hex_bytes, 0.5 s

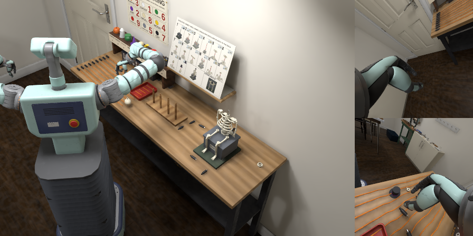R -339 1291 1776, -8 96 -25, -95 1 32, 15, tips 13 20 104, 13 59 106, 5 36 62. L -959 1218 1682, 0 100 0, -8 0 -100, 12, tips 12 -22 105, 13 -57 105, 6 -36 63. Base. Camera 1409, 1 68 73, 100 -1 0

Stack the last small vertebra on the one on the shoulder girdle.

749AE896C8FD7AD3D9D1C800800800800800800800800800800800800800800800DBE800800800800800800800800800800800800
